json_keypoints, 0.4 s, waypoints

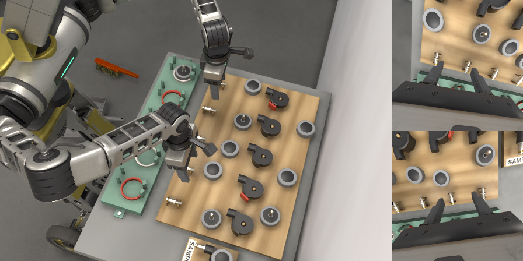R 474 -101 101, 17 1 -99, 5 -100 0, 65. L 470 170 100, 8 0 -100, 5 -100 0, 65. Base. Camera 670 -626 1174, -17 50 -85, 95 32 0
{"right": {"points": [453.6, -102.4, 219.8, 471.5, -58.8, 101.6, 475.7, -143.4, 101.3]}, "left": {"points": [460.2, 169.9, 220.0, 472.0, 127.9, 100.5, 467.6, 212.5, 100.3]}, "base": [0.0, 0.0, 0.000]}

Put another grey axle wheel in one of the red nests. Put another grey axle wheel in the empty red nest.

{"right": {"points": [558.9, -184.6, 208.6, 556.5, -142.4, 88.6, 560.9, -227.0, 88.7]}, "left": {"points": [556.6, 127.4, 204.7, 558.7, 85.2, 84.7, 554.5, 169.8, 84.8]}, "base": [0.2, 0.0, 0.000]}
